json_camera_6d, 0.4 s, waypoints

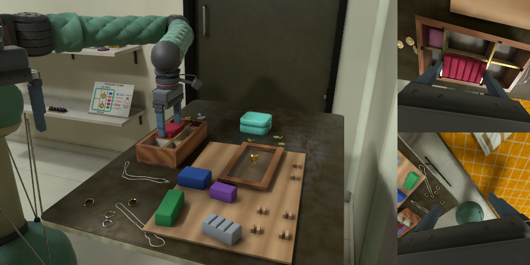R -296 2 514, 1 92 38, -72 27 -64, 110. L -86 -18 1041, 2 92 38, -37 36 -86, 95. Camera 441, -1 -92 -38
{"right": {"position": [-0.296, 0.002, 0.514], "rotation": [0.698, 0.265, -0.666, -0.716, 0.273, -0.642], "gripper": 0.110}, "left": {"position": [-0.086, -0.018, 1.041], "rotation": [0.928, 0.129, -0.349, -0.372, 0.360, -0.856], "gripper": 0.095}}

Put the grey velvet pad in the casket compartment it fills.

{"right": {"position": [-0.296, 0.002, 0.514], "rotation": [0.698, 0.264, -0.665, -0.716, 0.274, -0.642], "gripper": 0.110}, "left": {"position": [-0.086, -0.016, 1.041], "rotation": [0.928, 0.130, -0.349, -0.372, 0.359, -0.856], "gripper": 0.110}}
